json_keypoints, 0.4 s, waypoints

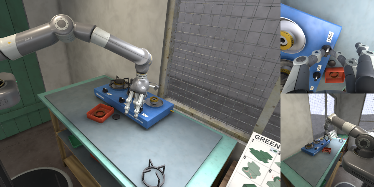R 701 -318 992, -3 -2 -100, -91 -41 4, 13, tips 0 -19 176, 30 96 176, 0 17 180, -30 95 176. Base. Camera 193 -949 1515, 55 68 -48, 79 -61 5
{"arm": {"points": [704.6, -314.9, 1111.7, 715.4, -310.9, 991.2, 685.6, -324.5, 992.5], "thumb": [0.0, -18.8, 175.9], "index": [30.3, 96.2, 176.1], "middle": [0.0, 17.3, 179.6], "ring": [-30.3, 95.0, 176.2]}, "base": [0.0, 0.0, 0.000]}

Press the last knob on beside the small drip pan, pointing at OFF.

{"arm": {"points": [704.3, -314.7, 1095.7, 709.6, -313.5, 975.4, 691.4, -321.8, 976.2], "thumb": [0.0, 5.6, 164.4], "index": [30.3, 96.0, 176.2], "middle": [0.0, -21.0, 158.3], "ring": [-30.3, 94.9, 176.3]}}
